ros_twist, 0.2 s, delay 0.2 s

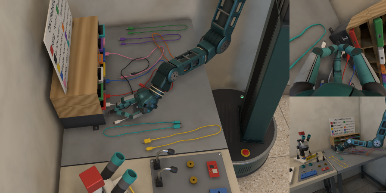R 509 372 53, 91 22 -36, 38 -80 46, 2, tips 0 -9 152, 8 5 154, -8 4 154. Base. Camera 245 1081 1058, 13 -61 -78, -99 -14 -6

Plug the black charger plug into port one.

twist: {linear: {x: 0.012, y: 0.003, z: -0.020}, angular: {x: 0.42, y: -0.27, z: -0.11}}
gripper: {position: 0.000}
thumb: {thumb_x: 0.000, thumb_y: 0.000, thumb_z: 0.000}
index: {index_x: 0.000, index_y: 0.000, index_z: 0.000}
middle: {middle_x: 0.000, middle_y: 0.000, middle_z: 0.000}
cmd_vel: {linear: {x: 0.000, y: 0.000}, angular: {z: 0.00}}
